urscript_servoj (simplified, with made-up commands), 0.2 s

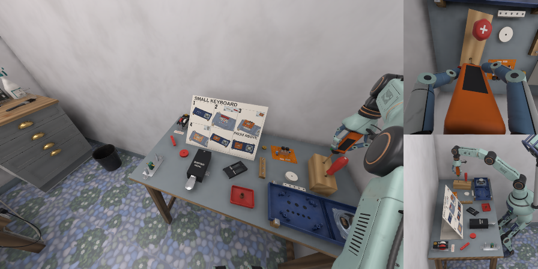R joints 41 41 44 6 90 -84, 471 -396 195, -3 1 -100, 72 69 -2, 42, tips 0 -28 145, 34 11 146, -17 17 144. Torso joints 211. Base. Camera 60 210 617, 75 0 -66, 0 -100 0
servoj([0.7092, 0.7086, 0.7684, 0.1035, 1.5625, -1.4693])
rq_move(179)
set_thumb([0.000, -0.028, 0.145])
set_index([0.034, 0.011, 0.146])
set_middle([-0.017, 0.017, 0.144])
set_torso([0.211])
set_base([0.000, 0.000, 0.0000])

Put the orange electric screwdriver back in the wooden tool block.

servoj([0.7097, 0.7069, 0.7687, 0.1031, 1.5644, -1.4706])
rq_move(206)
set_thumb([0.000, -0.012, 0.138])
set_index([0.007, -0.002, 0.134])
set_middle([0.002, 0.005, 0.133])
